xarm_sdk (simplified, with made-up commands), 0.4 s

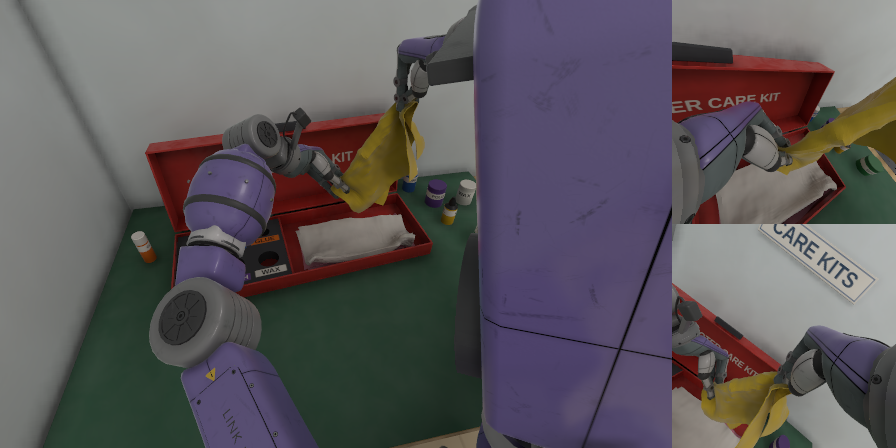R 524 -224 322, 33 -9 -94, 91 -23 34, 0, tips 11 51 118, 20 40 121, 2 59 125, -13 47 122. L 591 -161 143, -56 -50 -65, -79 57 24, 0, tips 13 -39 124, 22 -49 125, 3 -48 126, -13 -47 122. Base. Camera 162 196 550, 58 -45 -68, -61 -79 0
right.set_servo_cartesian([523.8, -223.6, 322.1, 160.0, 0.3, 75.7])
right.set_gripper_position(0)
right.move_thumb(11.5, 51.4, 117.9)
right.move_index(20.2, 39.7, 121.3)
right.move_middle(2.0, 59.2, 125.2)
right.move_ring(-12.6, 47.3, 121.6)
left.set_servo_cartesian([590.6, -160.7, 143.3, 159.8, -45.8, -111.1])
left.set_gripper_position(0)
left.move_thumb(13.2, -38.7, 124.4)
left.move_index(22.2, -48.7, 125.2)
left.move_middle(2.8, -48.4, 126.2)
left.move_ring(-12.8, -46.8, 121.7)
base.move(0.0, 0.0, 0.0)

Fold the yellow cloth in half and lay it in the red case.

right.set_servo_cartesian([523.8, -225.0, 321.1, 160.0, 0.3, 75.7])
right.move_thumb(19.9, 75.0, 103.1)
right.move_index(18.0, 23.0, 110.7)
right.move_middle(4.2, 45.7, 118.5)
right.move_ring(-12.5, 47.8, 121.3)
left.set_servo_cartesian([590.9, -157.8, 145.0, 160.4, -44.9, -111.1])
left.move_thumb(21.5, -81.7, 98.4)
left.move_index(17.0, -22.3, 110.0)
left.move_middle(5.9, -33.6, 117.5)
left.move_ring(-12.8, -46.7, 121.7)
